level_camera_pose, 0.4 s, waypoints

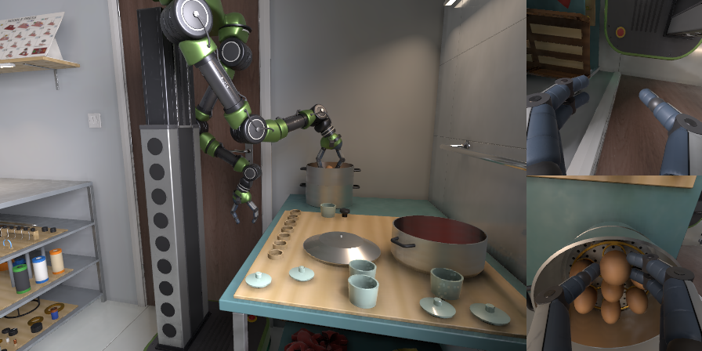R 280 198 1236, -4 100 0, -99 -4 11, 32, tips 0 -25 145, 12 24 146, -12 26 146. L -89 452 1330, 14 99 -3, -96 15 23, 64, tips 0 41 145, 12 -40 146, -12 -40 146. Base. Camera 1163, 0 18 98, 100 1 0
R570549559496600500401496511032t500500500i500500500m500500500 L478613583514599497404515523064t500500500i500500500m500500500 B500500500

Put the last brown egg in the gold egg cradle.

R570556559496600500401496512018t500508498i500494498m500492498 L478613582514599497404515523063t500499500
